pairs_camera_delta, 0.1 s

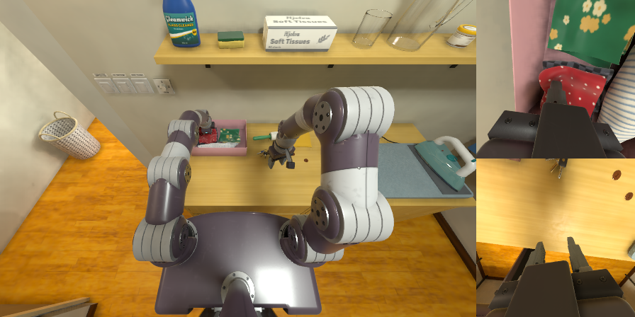R 173 22 722, 0 54 84, 94 -29 18, 46. L -180 -176 1003, 0 14 99, 1 99 -14, 0. Base. Head 0 57. Camera 1678, 0 -54 -84

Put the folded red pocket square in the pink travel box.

R: position x=+0 y=+0 z=+0 rotation rx=+0.0 ry=+0.1 rz=+0.0 | L: position x=+0 y=+2 z=+10 rotation rx=+1.2 ry=+0.0 rz=+0.0 | base forward=+0 left=+0 turn_left=+0.0
